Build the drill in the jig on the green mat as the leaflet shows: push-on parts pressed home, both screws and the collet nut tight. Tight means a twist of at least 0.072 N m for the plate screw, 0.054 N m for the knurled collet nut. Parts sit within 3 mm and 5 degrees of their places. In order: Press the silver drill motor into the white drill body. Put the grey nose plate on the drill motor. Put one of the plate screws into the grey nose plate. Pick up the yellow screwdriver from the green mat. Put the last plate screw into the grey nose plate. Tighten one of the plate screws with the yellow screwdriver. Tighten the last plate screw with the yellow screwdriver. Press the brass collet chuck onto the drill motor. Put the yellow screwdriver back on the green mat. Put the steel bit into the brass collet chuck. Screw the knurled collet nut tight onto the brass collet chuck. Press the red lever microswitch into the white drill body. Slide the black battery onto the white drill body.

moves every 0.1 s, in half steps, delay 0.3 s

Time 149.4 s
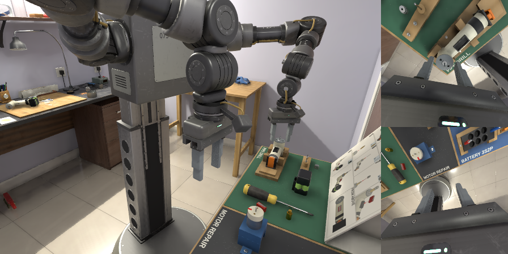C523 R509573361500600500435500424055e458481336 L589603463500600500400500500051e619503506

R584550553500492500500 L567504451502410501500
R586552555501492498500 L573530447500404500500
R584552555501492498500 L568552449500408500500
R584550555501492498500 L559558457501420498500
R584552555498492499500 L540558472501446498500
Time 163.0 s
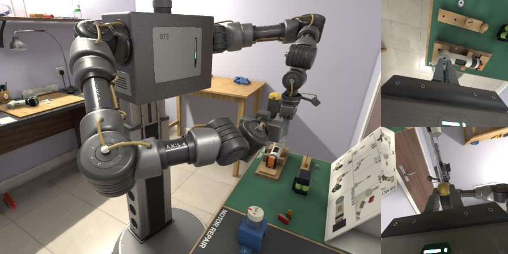C523 R563564422554506584416500555027e462559347 L592596461499600500449500414008e619500508

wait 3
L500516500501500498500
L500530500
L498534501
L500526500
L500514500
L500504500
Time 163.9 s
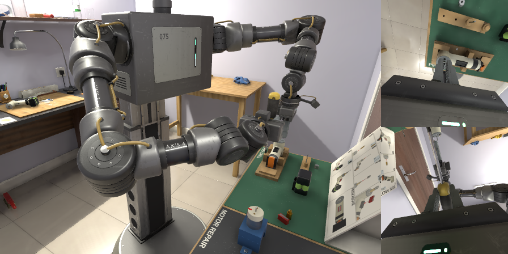C523 R562564422555506584416500555027e462559347 L592599461500600501449501414008e619503507

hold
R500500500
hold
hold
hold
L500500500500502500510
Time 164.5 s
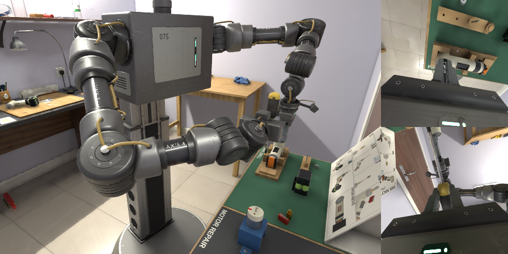C523 R562564422555506584416500555027e462559347 L592602461500600500449500414008e619505507

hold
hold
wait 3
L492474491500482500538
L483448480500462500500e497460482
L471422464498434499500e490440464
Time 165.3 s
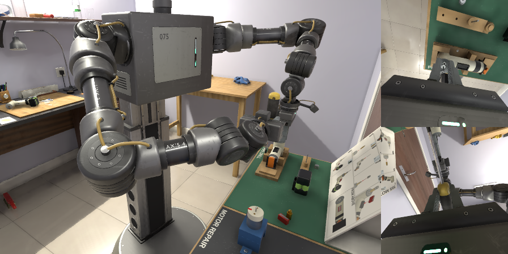C523 R563564422555506584416500555027e462559347 L592602461500600500449500414018e619505507

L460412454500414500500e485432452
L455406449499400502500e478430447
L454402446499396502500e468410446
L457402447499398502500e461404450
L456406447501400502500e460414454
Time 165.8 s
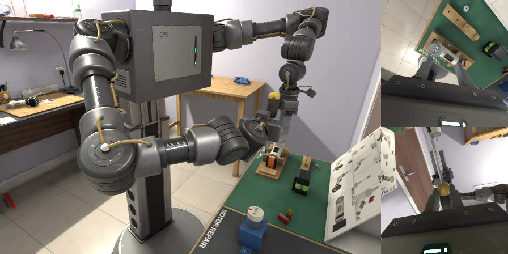C523 R562564422554506584416500555027e462559347 L586587454500600500495500400056e617495500

L452414439501406502500e459432450
L448424432499418502500
L441448417500444500500
L439474412500470500500
L447492421
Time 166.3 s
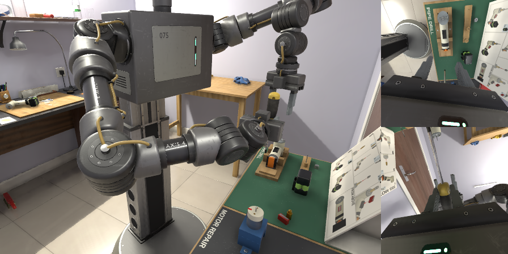C523 R562564422554506584416500555026e462559347 L575564439500600500572500430056e609474488

L458498437
L478500464
hold
hold
L499500502
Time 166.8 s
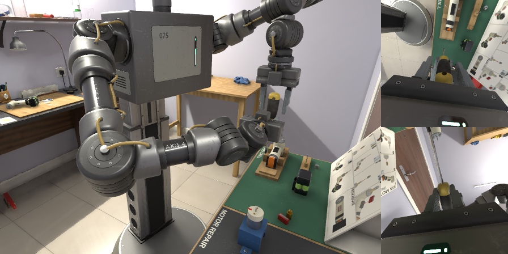C523 R562564421555506584416500555026e462559347 L562558421500600500584500445056e597469469

hold
hold
L500500500
hold
hold
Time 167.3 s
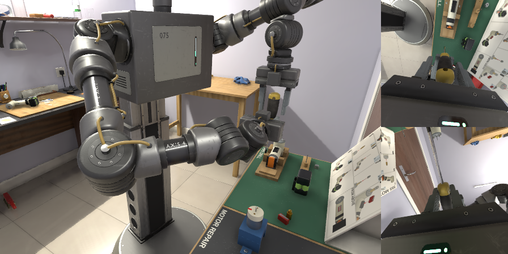C523 R563564422554506584416500555026e462559347 L561558420500600499584500445056e596469467

hold
L500500500500498500488
L502500501500498500460
L502500501500500500460
L502500501500500500460
L500500500500500500460
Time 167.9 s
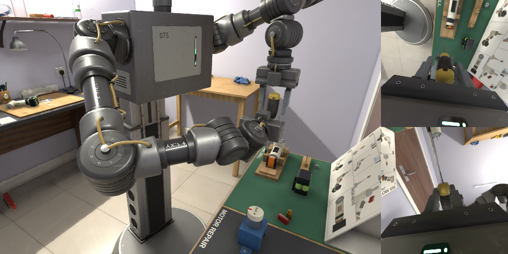C523 R562564422555506584416500555026e462559347 L562558420500600499584500446056e596470467

L500500500500500500490
L500500500500500500490
L500500500500500500490
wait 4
R499500502501500498528
hold
hold
R500498500500500500500
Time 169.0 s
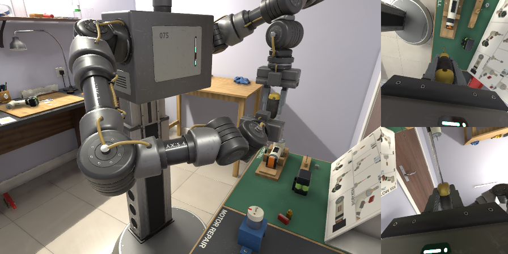C523 R563564421555506584416500555026e462559347 L562559420500600500584500446033e597470467

hold
hold
hold
hold
L515498526e511492524
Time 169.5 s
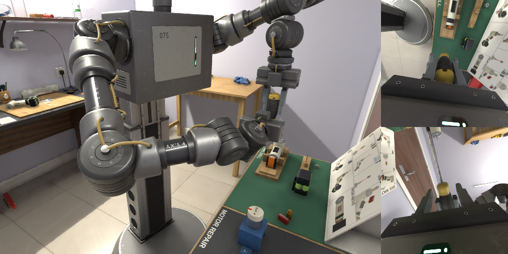C523 R563564422555506584416500555054e462559347 L562559420500600499584500446033e597470467

L532500552e528492552
L549502580500498500500
L556504597500494500500
L559506603502490501500
R500500500 L556508605502488501500e539508612
L557510603502486499500e525494612
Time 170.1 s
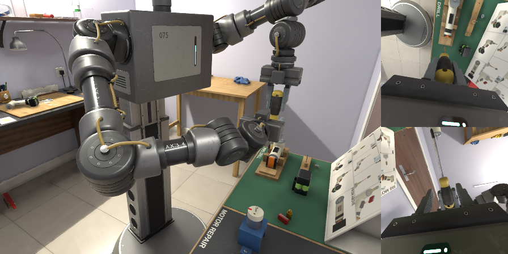C523 R562564422555506584416500555054e462559347 L569559431500600499584500446033e601469476

L553508602501486498500e517494616
L546506589500490500500e514506605
L537506572500492500500
L523504540
hold
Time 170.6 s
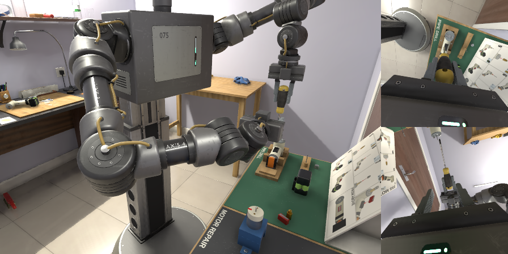C523 R563564422555506584416500555054e462559347 L583561457500600499590500456033e610470505

hold
hold
R498500499
hold
hold
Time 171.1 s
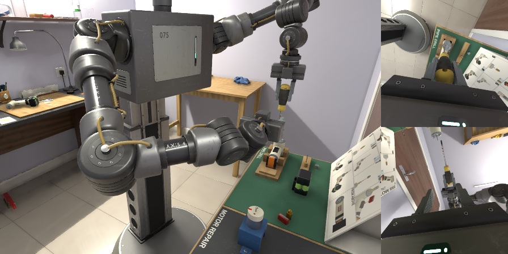C523 R563564422555506584416500555054e462559347 L586562464500600500591500458033e612472516

hold
hold
hold
hold
hold
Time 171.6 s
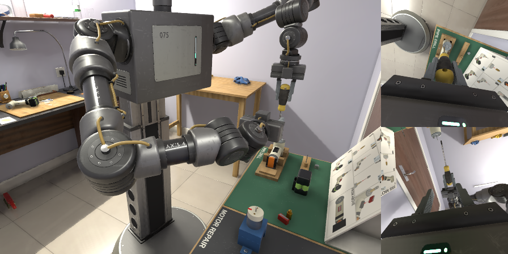C523 R562564422555506584416500555054e462559347 L587562464500600500591500458033e612472516

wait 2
L500512500
L502524499
L502528501502500501500
L502522501
L500512500
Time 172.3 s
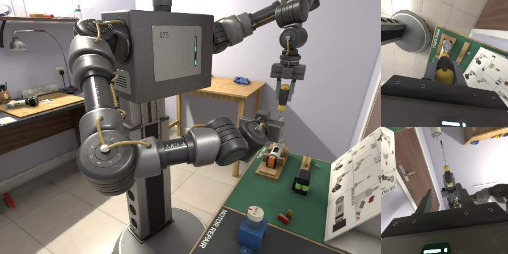C523 R562564422555506584416500555054e462559347 L586563464500600500591500458033e612473516

hold
hold
hold
L500508500499546502500
L499506502500592500500e500502500
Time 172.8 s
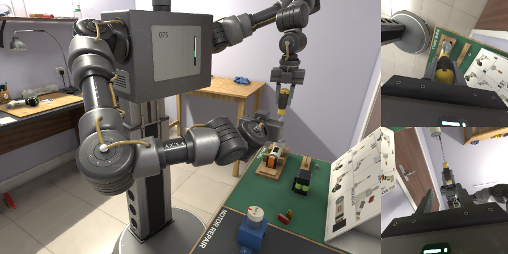C523 R562564422555505584416500555054e462559347 L587566464500600500591500458033e613475514

L498504501500618500500
L498502501500622500500
L498502501500622500500e502502501
L498502501501624502500
L498502501501624502500
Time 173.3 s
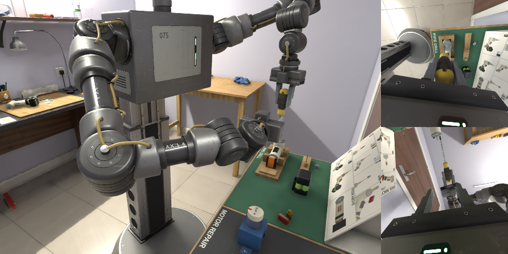C523 R562564422555506584416500555054e462559347 L587566464500600500560500420033e613475514

L499502502502624501500e502504501
L499502502500624500500
L499502504502622501500
L499502504502624501500e502502501
L499502504502624501500
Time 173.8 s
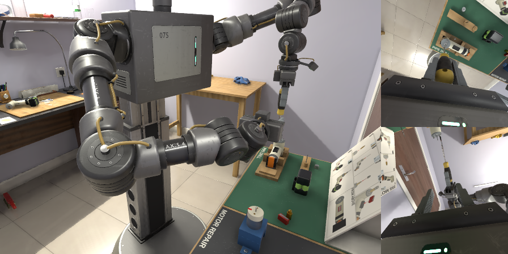C523 R562564422555506584416500555054e462559347 L586566464501600500460500409032e613476514

L499502504502622501500
L501502502502620501500e502502501
L501502502502622501500
L501502502502622501500e492482498
L501502502502622501500
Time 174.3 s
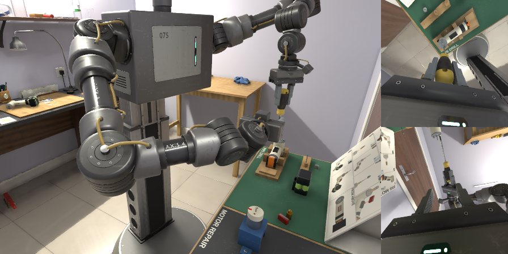C523 R562564422555506584416500555054e462559347 L586566464501600499400501491032e614477515

L501502502502622501500e495490496
L501502502502622501500
L501502502502622501500
L501502502502622499500e501502496
L502502501502606499500
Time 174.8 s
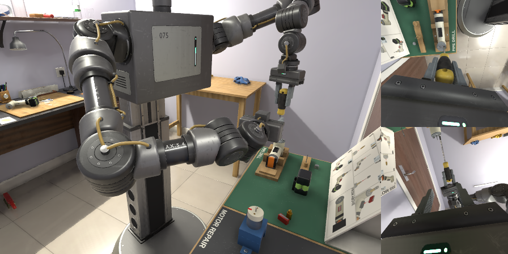C523 R562564422555506584416500555054e462559347 L586566464500600499443500582032e613475515

L502496501502530499500
L501488502502446501500e496488501
L499488502500392500500e494484505
L498492501500376500500e495488503
L498498499500372500500e498496499
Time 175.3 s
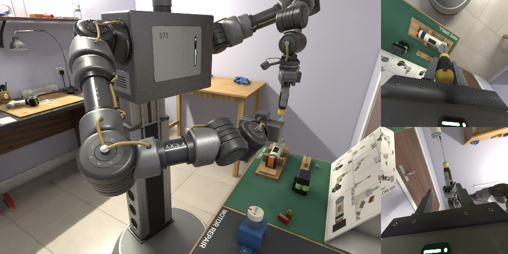C523 R562564422555506584416500555054e462559347 L587566464500600500521500598032e613476515

L499498498500370500500
L498500499501370498500
L498500499501372498500e499494498
L498500499500372500500
L498498499500372500500
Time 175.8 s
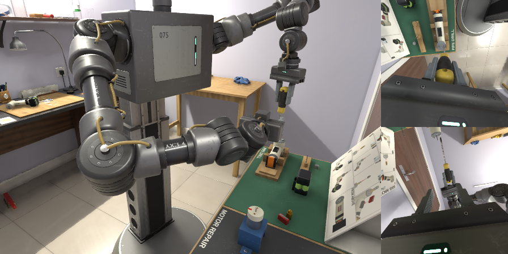C523 R562564422555506584416500555054e462559347 L586565465499600500427499569033e612474515

L498498499500372500500e496494499
L501500498501370498500
L501500498501372498500
L501500498500372500500e497494497
L501498498500372500500
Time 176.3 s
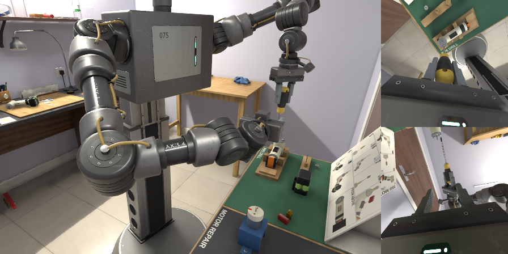C523 R562564422555506584416500555054e462559347 L586565464500600500406500466033e612473515

L500498500500372500500
L500498500500372500500e498498499
L500500500500370500500
L502500501501372498500
L500500500501372498500
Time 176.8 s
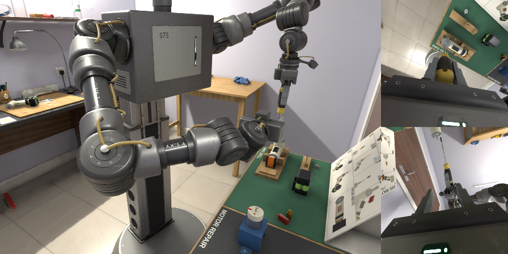C523 R562564422555506584416500555054e462559347 L586565464500600500488500401033e612472514

L500498500500372500500
L500500500500380500500
L501508502500420500500
L499514502500472500500
L500512500500542500500e502504499
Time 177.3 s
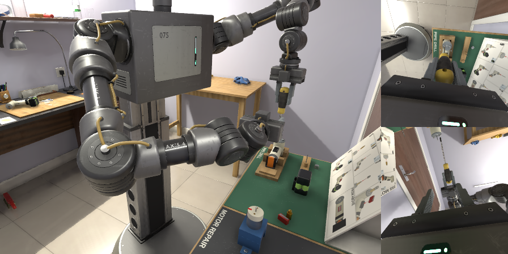C523 R562564422555506584416500555054e462559347 L587565464500600500584500446033e612472514

L499504498500594500500e501500498
L498502499500622500500
L498502499499628502500
L498502499499628502500e501500502
L498502499499630502500e496490499
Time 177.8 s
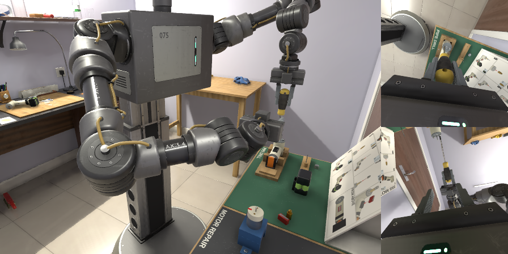C523 R562564422555506584416500555054e462559347 L587566464500600501586500450032e612473514

L498502501499630502500
L498502501499632502500
L498502501499630502500e499504502
L498502501501628502500
L498502501501628502500
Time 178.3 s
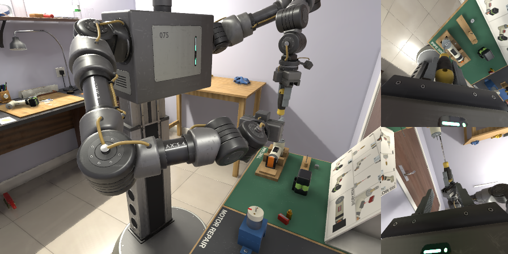C523 R562564422555506584416500555054e462559347 L587566464501600500495500400032e612473514

L498502501501628502500e503506503
L499502502499630502500
L499502502499630502500e499502502
L499502502502630501500
L499502502502630501500
